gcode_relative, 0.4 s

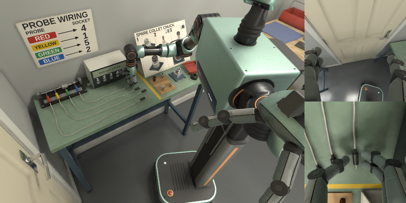R 395 -419 29, 0 0 -100, 47 -88 0, 22, tips 0 -20 145, 12 20 147, -12 20 147. L 285 385 614, 71 18 -68, 23 -97 -3, 126, tips 0 75 145, 12 -74 147, -12 -74 147. Base. Camera 420 481 883, -13 -64 -76, -99 12 6

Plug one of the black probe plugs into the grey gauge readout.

T1 G91 G1 X-3.2 Y0.2 Z-15.8 A0.0 B0.0 C0.0 S22.2
T2 G91 G1 X-0.7 Y0.5 Z0.0
